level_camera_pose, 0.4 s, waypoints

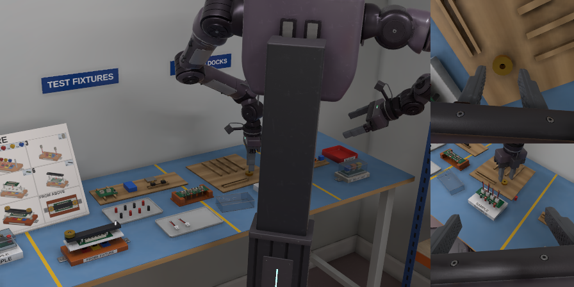R 452 643 1752, -76 52 39, 32 -22 92, 110. L 149 874 1928, 0 100 -1, -8 1 100, 42. Base. Camera 922, 1 38 93, 100 -2 0
R613661688424552539532478592110 L537718732500600499492501600042 B500500500

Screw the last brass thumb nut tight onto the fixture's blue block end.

L537725732500600500492500600042
